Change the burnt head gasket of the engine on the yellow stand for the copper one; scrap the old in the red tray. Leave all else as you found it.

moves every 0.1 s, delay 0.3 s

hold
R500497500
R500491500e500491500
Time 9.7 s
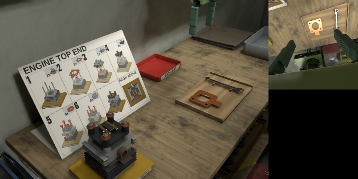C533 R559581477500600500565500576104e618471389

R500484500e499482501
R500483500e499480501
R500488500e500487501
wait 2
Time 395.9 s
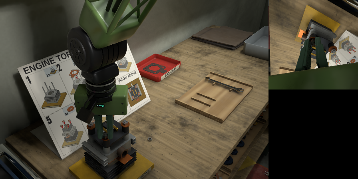C533 R483614373500600500400500505012e537467315

R500500500500538500500
R500499500500540500500
R500499500500540500500
R500499500500540500500
R500499500500540500500
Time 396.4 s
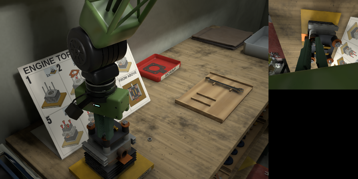C533 R483614373500600500412500547012e537467315

R500499500500540500500
R500499500500540500500
R501499500500541500500
R501499500500541500500
R500499500500540500500
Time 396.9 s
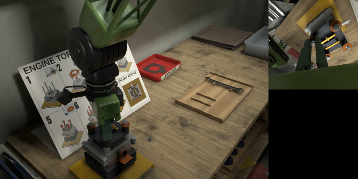C533 R483614373500600500469500595012e537467315

R500499500500540500500
R500499500500540500500
R501499500500540500500
R501499500500540500500
R500499500500540500500
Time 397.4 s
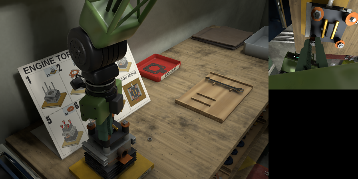C533 R483615373500600500544500590012e537467315

R500499500500541500500
R500499500500541500500
R500499500500540500500
R500499500500540500500
R500499500500540500500
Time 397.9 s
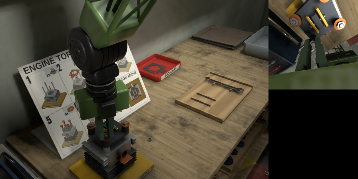C533 R483615373500600500594500533012e537467315

R500499500500540500500
R500499500500540500500
R500499500500540500500
R500499500500541500500
R500499500500541500500
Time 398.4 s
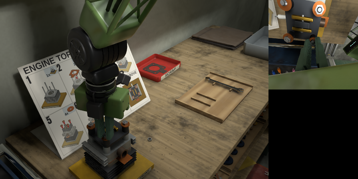C533 R483615373500600500594500466012e537467315

R500499500500535500500
R500499500500527500500
R500499500500516500500
R500499500500507500500
hold
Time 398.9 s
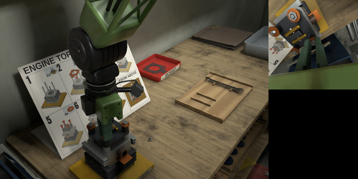C533 R483615373500600500543500410013e537467315

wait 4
R500498500
hold
hold
R500498500500500500510
R500498500500500500506
hold
